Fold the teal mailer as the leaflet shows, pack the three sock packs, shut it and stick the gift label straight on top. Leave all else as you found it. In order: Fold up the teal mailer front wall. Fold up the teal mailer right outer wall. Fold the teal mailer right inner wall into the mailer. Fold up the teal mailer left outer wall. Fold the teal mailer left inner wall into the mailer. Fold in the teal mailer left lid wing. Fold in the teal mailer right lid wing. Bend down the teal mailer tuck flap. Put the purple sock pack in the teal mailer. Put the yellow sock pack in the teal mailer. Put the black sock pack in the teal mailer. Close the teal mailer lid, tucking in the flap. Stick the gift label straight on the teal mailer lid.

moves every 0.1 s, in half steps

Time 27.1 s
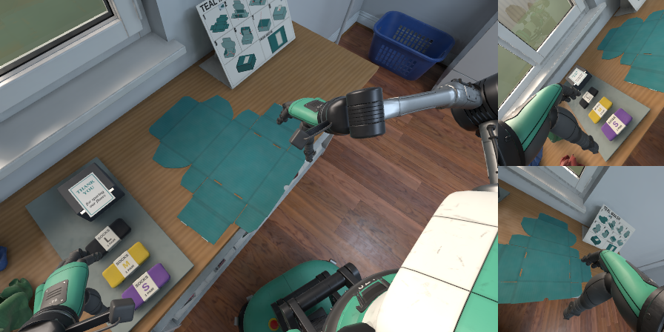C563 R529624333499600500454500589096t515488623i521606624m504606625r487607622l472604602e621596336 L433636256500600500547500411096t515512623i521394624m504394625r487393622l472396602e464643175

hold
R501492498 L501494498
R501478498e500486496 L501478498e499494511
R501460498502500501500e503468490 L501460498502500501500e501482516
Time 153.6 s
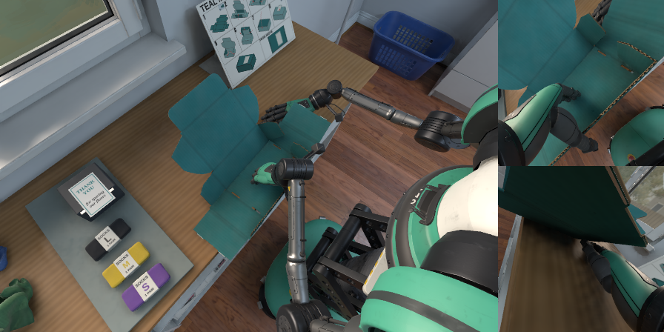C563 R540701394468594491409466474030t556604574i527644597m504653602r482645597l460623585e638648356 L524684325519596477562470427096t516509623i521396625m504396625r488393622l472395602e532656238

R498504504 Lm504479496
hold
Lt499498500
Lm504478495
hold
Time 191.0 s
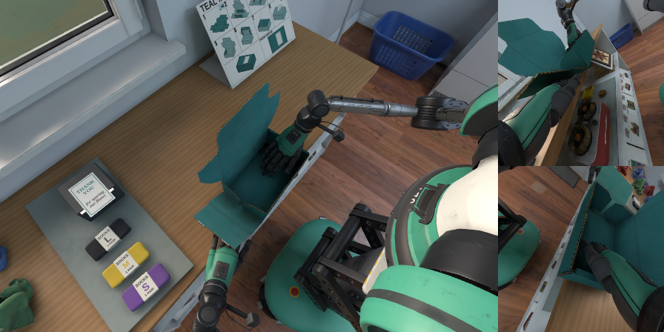C563 R540690358514598515424520438032t555604574i527643597m504657596r482647595l460623585e633641367 L490697280501593536474535410028t555396574i526359600m504348603r482355597l460377585e536637184

L508426544495510502500m500501501
L503432535488504497500
Rm498471525 L501434531484500492500
L501436531482500491500
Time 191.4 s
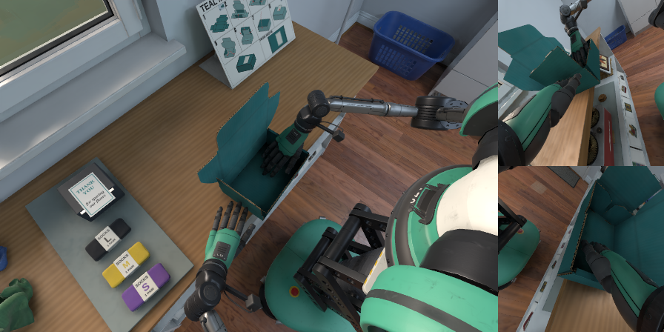C563 R540690358514598515424520438032t555604574i527643597m504657596r482647595l460623585e633641367 L492683286504596527472527408027t555396574i526359600m504350605r482355597l460377585e527631184

L506446529483500494500
L512458526485500499500m500496496
Rm498472525 L515468525488500503500m501495495
L516474527488500503500
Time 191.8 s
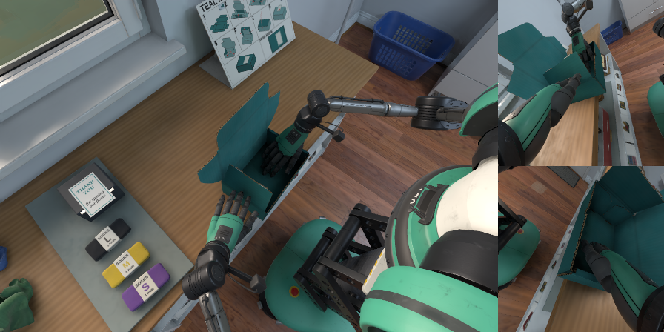C563 R540690358514598515424520438032t555604574i527643597m504657597r482647595l460623585e633641367 L494675290505598517473518405026t555396574i526359600m502351606r482355597l460377585e519627185

Ri499499502 L522500528484500492500m503493492
L522524524483498481500m504495494
Rm499472525 L515542514488496479500
Ri499496504 L507548503496496480500
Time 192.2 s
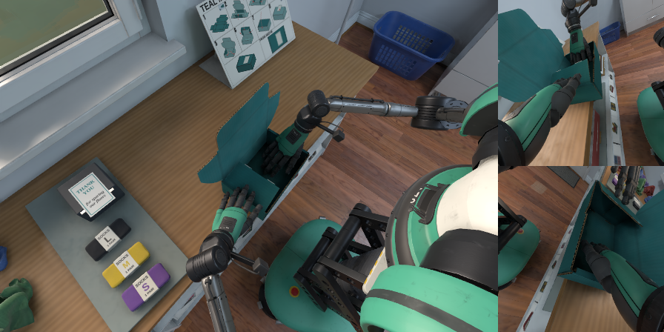C563 R540690358514598515424520438032t555604574i526644597m504658596r482647595l460623585e633641367 L498678293515598509477512403031t555396574i526358599m505343597r482354596l460377585e515630190

Ri499495505 L498550495499498484500
Ri500496504 L494550488498500486500
Ri500499500 L494540490495500491500i500499498m501501502r498504505
Ri500499501 Lm500502503r497507509
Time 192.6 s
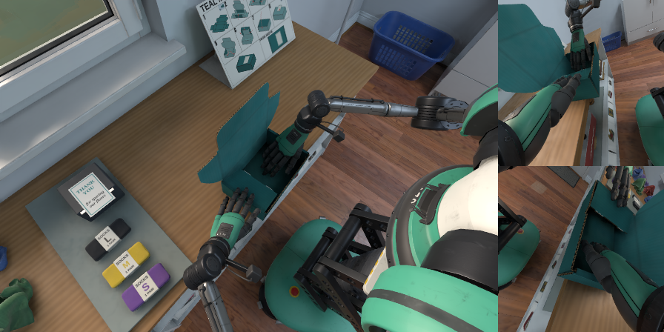C563 R541690358514598515424520438032t555604574i526643597m504658596r482647595l460623585e633641367 L498683293522597513479518404033t555396574i528355596m506341595r485347587l460377585e518633191

Li499503503r497509512
Ri500498502 Li499501500m498504506r496511514
R510530507 Li498504503m498505507r496512515
R509508504 Li498502499m498506507r495513517
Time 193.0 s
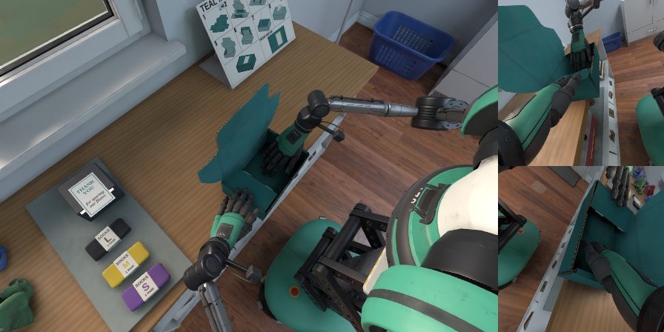C563 R541690358514598515424521438032t555604574i526644596m504658596r482647595l460623585e633641367 L498683293522597514478519404033t555396574i528356596m506342596r485348587l460377585e518633191

R506484501515500474500i500498503 Li498504502m498506508r495515518
R499464497514500476500i501500501m501471525 Li498502499m497506508r494517519
R495452493i501501499m502473521 Li499500498m497507508
R490444489509502486500m502483512 Lm497507508r493517518
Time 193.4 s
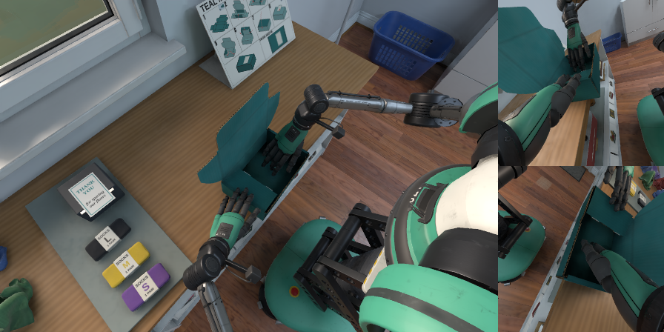C563 R541683357523595519426530439019t555604574i527643598m503633619r482647595l460623585e628640368 L498683293522596515478520405031t555396574i526357595m506343598r485349589l460377585e518633191

R484438481i500501499m501502499 Li500500501m497507508r493516517
R476432466498504499500m500521485 Li500501503m497508509r492517518
R467434449492508507500m500523482 Lm497509510r492518519
R455460432490510511500 Li500502504m497510510r492519519
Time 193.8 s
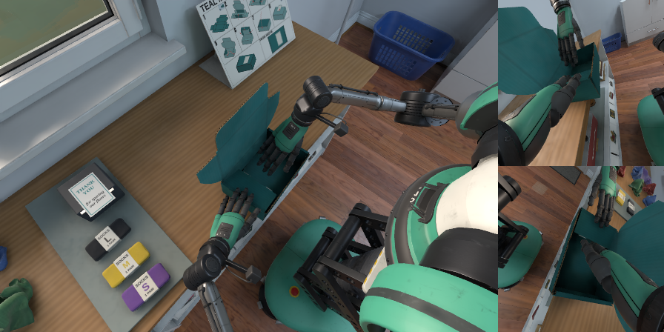C563 R535668348522596517423527442028t555604574i527644597m504649607r482647595l460623585e621640369 L498683293522596515477520405030t555396574i526357596m505344599r483350590l460377585e519633191

R449494425490510511500m500507493 Li501501502m497510510r493520520
R462526444492506507500m500503496 Li501500500m497510510r493521520
R481542475 Li501499499m497510510r493521520
R494552495498500504500 Lr493522521
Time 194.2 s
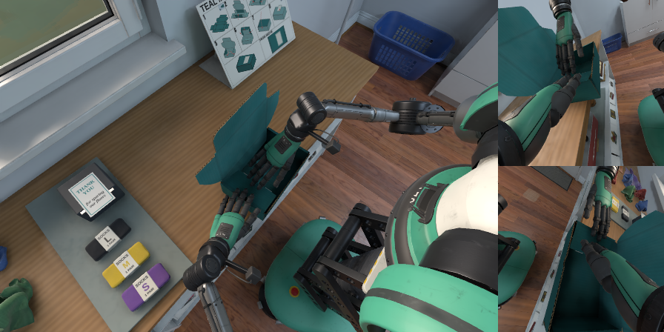C563 R529673339518598512420522444030t555604574i527644597m504653602r482647595l460623585e617643364 L498682293521596516477521405029t555396574i527357597m504346601r483351592l460377585e519633191

R496552498 Lm498510510r493522521
R493554492501500498500m500500501 Lm498510510r493523521
R486556487506500492500 Lm499507507r494524522
R485556489509500486500 Lm500505505r494526522
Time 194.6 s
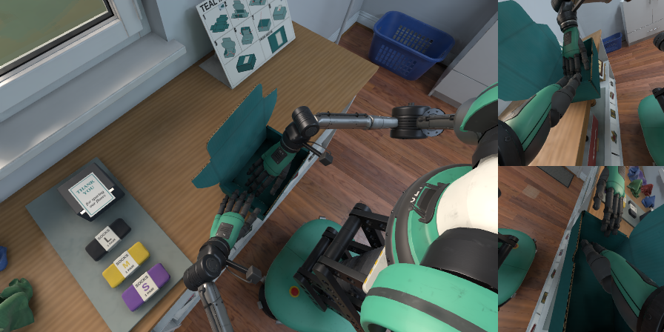C563 R528683337519597513421523444031t555604574i527644597m504655601r482647595l460623585e617645361 L498682293521597516478520405026t555396574i527357597m502353608r481353595l460377585e519633191

R491550496512500484500m501500500 Lm500502503r496526522
R497534501509500486500m500499501 Lm502495495
R502522501i500501499r500499502 Lm502496497
Rt502500500i500501499m502494508 Lm502496496r498520517
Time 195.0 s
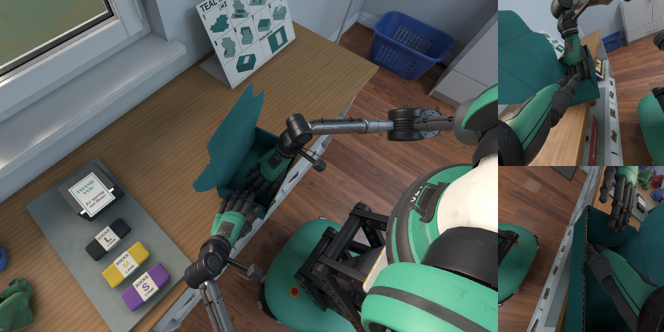C563 R527688337523596517421528445034t555604574i527645595m503660593r482647595l460623585e614646360 L498682294521597514477519404027t555396574i527357597m504351606r480357599l460377585e518633191

Rt501500500 Lm501495495r498520517
Ri499499501m502493509r500499501 Lr498520517
Rm503492510 L496524489m500498497r499521518
R500514500m503492510r499499501 L496514489
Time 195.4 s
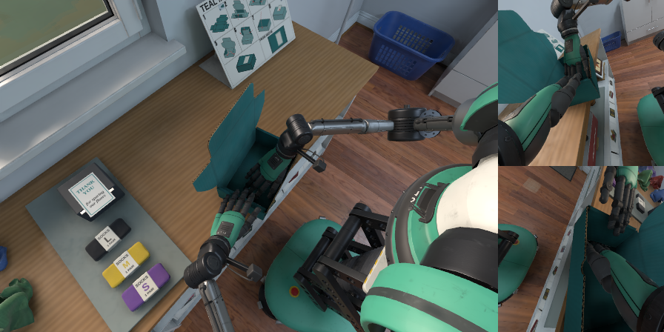C563 R527688336522596517421528445033t556604574i527645596m503660594r483647595l460623585e615646360 L498682294521597514477519404029t555396574i527357597m504347602r481355598l460377585e518633191

R500516500i500500499m503490512r499498502 L497502488
R501516498i500499500m503489513r499497502 L496492489
Ri500498502m502487515r500497503 L496488489491496496500r499519515
Rm500486516r500496503 L497484488493490501500r500515511
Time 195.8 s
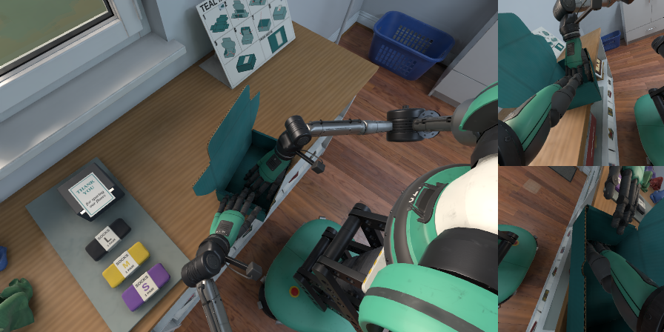C563 R526689335522596516421527444033t556604574i527644595m507660593r482646596l460623585e614646359 L498679292522597511479515404029t555396574i527357597m504347602r481366608l460378586e517631190

Ri500499501m499485517 L500484482497482505500r500510507
Ri499498502m498484518 L498486477500476509500r500508505e512462457
Ri499498502m498483519r500497504 L490494471501476512500r499504503
Ri499499502m498482520 L469508450501482521500r498503502
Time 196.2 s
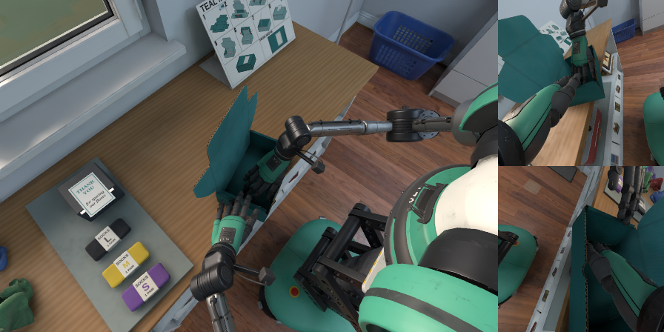C563 R526688335522596516422527444032t556604574i526643597m506659594r482644598l460623585e614646359 L497676288512598514491515402029t555396574i527357597m504347602r482370611l460377586e519625183

Rm498481520 L454530438501490525500r499500500
Ri500499502m497481520r501497504 L464564459499498520500r501488490
Ri500499501m497480520 L485588490498502508500r501487488
Rm497479520r501498502 L497566505r501490491
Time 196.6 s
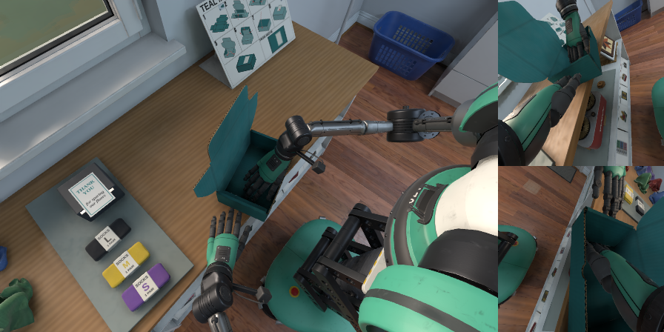C563 R526688335521596516421527444031t556604574i526642599m506657597r482642600l460623585e614646359 L491689281502599514491514401029t555396574i527357597m504347602r482359601l460377586e524624179

Rm497478521r501500500 L500528504r500495495
Ri500501499r501501499
Ri500501498m497478521 Lr500499499
Rm497477521r501501499
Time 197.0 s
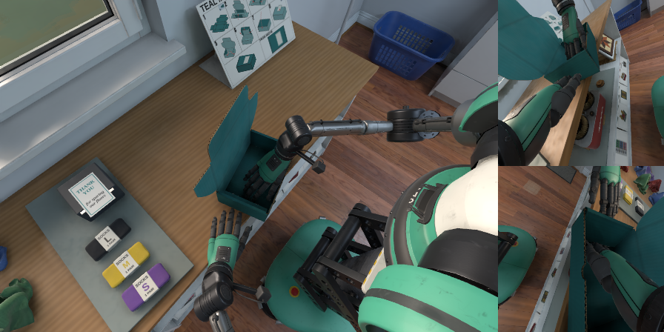C563 R526688335521596516422526444031t556604574i526642598m505657598r482643599l460623585e615646359 L491691281501599514491514401029t555396574i527357597m504347602r482355598l460377586e524625180

Ri500501499m497476522r501502499
Rm497475523r500502498 L498500499
L498498499
R509518509m497474523
Ri501501499m497472524
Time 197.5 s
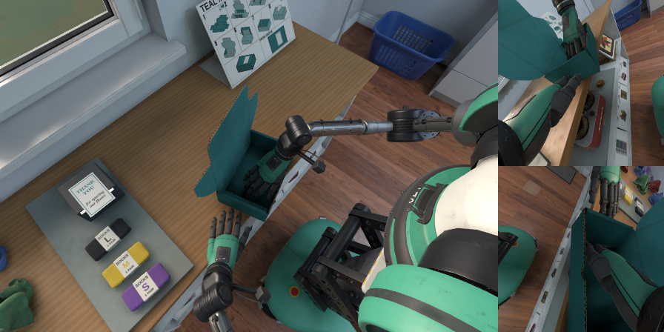C563 R526688335520597516422526444030t556604574i526642598m505656599r483645597l460623585e615646359 L491690281501599514491514401029t555396574i527357597m504347602r482355598l460377586e524625180

hold
Rm496472524
Ri501502498m496471524 L511502505500496500500
Ri501502497 L532506513500488500500
R504514511507496486500 L538506518500486500500
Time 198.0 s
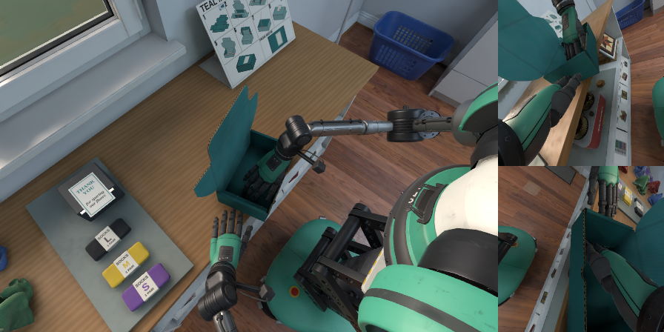C563 R526688335520597516422525444030t556604574i526642599m505655600r483645597l460623585e615646359 L494691282501599514494514401029t555396574i527357597m504347602r482355598l460377586e526625179

R493508514507488486500m496471524 L523502513
R482502514508480488500i502503496m497471523
R475498510508478488500i502503496
R476498500505484489500i502503497m498478516
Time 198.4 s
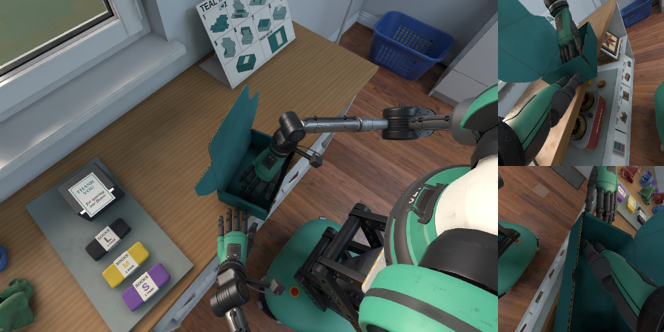C563 R522686336518597518428526435026t556604574i527642597m504647609r483645597l460623585e609645360 L497691283500599514498514401029t555396574i527357597m503348603r482355598l460377586e528626179

R485502486504494491500m498482512 Lm502499499
R491508473503504495500 Li500499499
R489514464503506495500m498489506
R487518458503504495500i502509491m499498501
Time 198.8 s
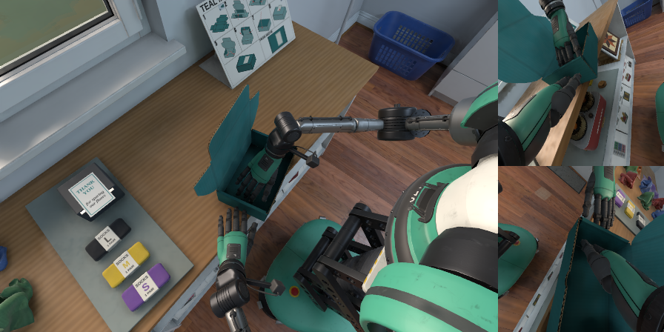C563 R519684333517597518430524433014t556604574i525633607m502633619r483645597l460623585e606645358 L497691283500599515498515401027t555396574i525359599m502349604r482355598l460377586e528626179

R485522457i503512488m501503498 Lm504497497
R488524461i506515485m501508496 L502504505i503496496m505496496
R491522472i507517483m502510494 Li504495495m506495495
R496520480i507517482m502509494 Li505495494m507494494
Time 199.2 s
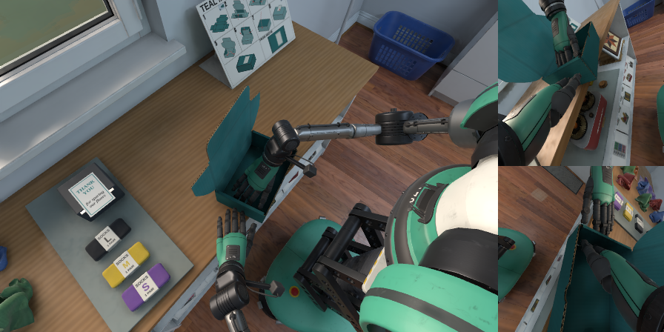C563 R517686328516597517428523434018t556604574i523635606m500639615r482645598l460623585e605646356 L496691283500599516499516401027t555396574i523359600m501349605r482355598l460377586e528626178

Ri507514483m503507495 Li506496496m507495494
Ri508515482m504505496 Li506496495m508495495
Ri509515481m504505495 Li507495494m509493492
Ri509516481m505506494 Li507495494m509494493
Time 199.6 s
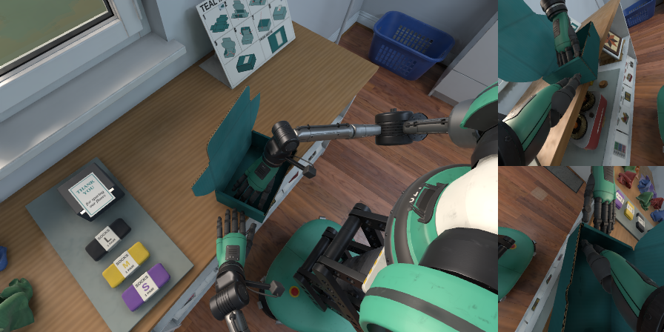C563 R517686328516597517428524435021t556604574i523636605m501644611r483645598l460623585e605646356 L496691283500599516500516401027t555396574i524359600m502349605r482355598l460377586e528626178

R499512488503498490500i509516479m506505495 L502500505i508495493m509493491
R499510493i510517476m506503498 L496498505496510500500i508494493
R504510497504500491500m506504497 L488496501497512501500m508493491
R504510500504502491500i508515477m505504496 L484494497497516501500i507494492m507493490
